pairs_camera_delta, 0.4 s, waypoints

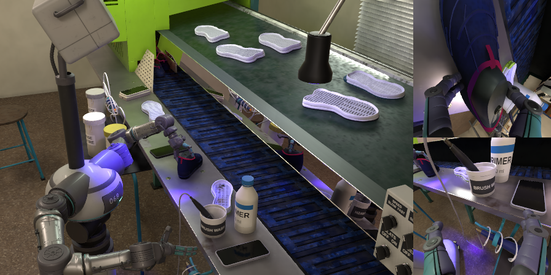R -78 314 1393, 55 1 84, 80 27 -53, 83, tips 0 -57 92, 8 56 93, -8 56 93. L -78 85 1859, 52 85 -7, 69 -47 -55, 52, tips 0 33 95, 8 -31 97, -8 -29 97. Camera 1721, 1 -89 -45

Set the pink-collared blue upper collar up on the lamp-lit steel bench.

R: position x=+0 y=-1 z=+0 rotation rx=+0.1 ry=+0.4 rz=+0.1 grip=-1 thumb thumb_x=+0 thumb_y=-1 thumb_z=+0 index index_x=+0 index_y=+0 index_z=+0 middle middle_x=+0 middle_y=+0 middle_z=+0 | L: position x=-1 y=+1 z=+1 grip=+26 thumb thumb_x=+0 thumb_y=+14 thumb_z=+1 index index_x=+0 index_y=-15 index_z=+0 middle middle_x=+0 middle_y=-15 middle_z=+0
